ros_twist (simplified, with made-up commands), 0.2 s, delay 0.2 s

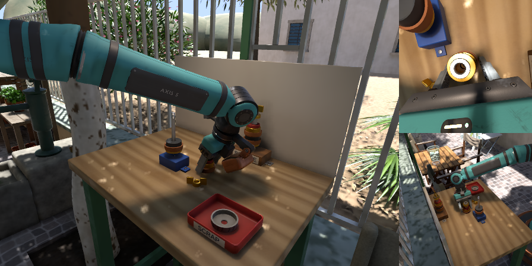R 686 53 16, -16 39 -91, 93 37 0, 63. Camera 369 -516 366, 42 84 -35, 90 -45 2

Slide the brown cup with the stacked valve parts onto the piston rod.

twist: {linear: {x: 0.004, y: 0.004, z: 0.048}, angular: {x: 0.00, y: 0.00, z: 0.00}}
gripper: {position: 0.047}
